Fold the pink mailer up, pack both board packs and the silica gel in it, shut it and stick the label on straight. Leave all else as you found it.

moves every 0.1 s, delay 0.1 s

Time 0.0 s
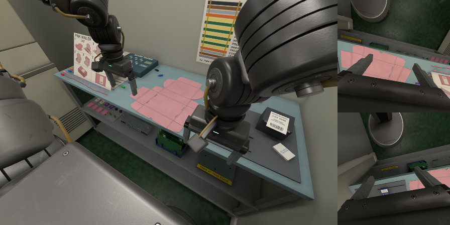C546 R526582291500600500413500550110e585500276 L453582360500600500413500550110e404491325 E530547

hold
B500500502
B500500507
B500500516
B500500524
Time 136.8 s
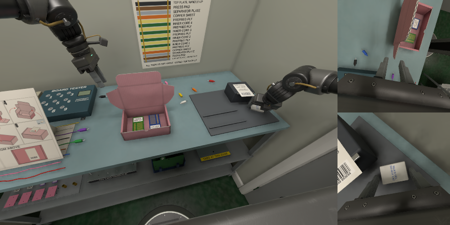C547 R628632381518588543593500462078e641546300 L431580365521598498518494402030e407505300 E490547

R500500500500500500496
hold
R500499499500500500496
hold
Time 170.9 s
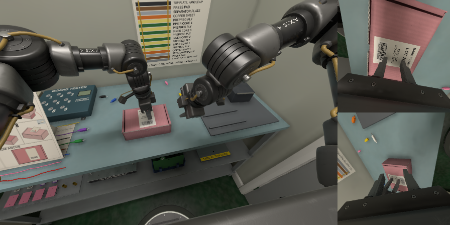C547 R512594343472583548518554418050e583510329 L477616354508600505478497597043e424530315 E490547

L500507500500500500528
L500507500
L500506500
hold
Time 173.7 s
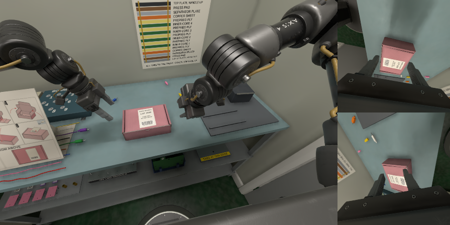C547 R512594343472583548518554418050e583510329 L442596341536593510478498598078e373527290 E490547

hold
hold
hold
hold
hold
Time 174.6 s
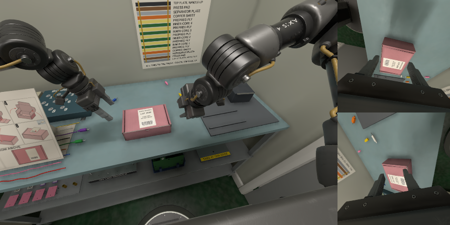C547 R512594343472583548518554418050e583510329 L442596340536593510478498598078e373527290 E490547

hold
hold
hold
hold
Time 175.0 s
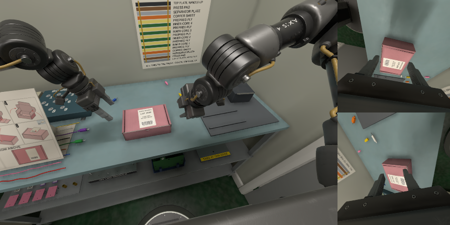C547 R512594343472583548518554418050e583510329 L442596341536593510478498598078e373527290 E490547

done
